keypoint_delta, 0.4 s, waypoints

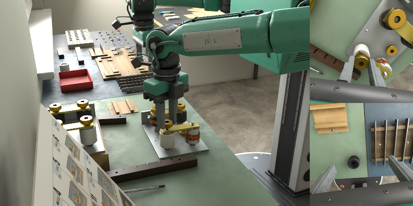R -46 383 1162, 0 100 -1, -37 0 93, 110. L 19 416 787, 0 100 0, 75 0 66, 29. Base. Camera 504, -1 42 91, 100 3 0

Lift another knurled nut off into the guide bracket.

R500501498500500502500499502 L500499500458501506540501493 B500500500
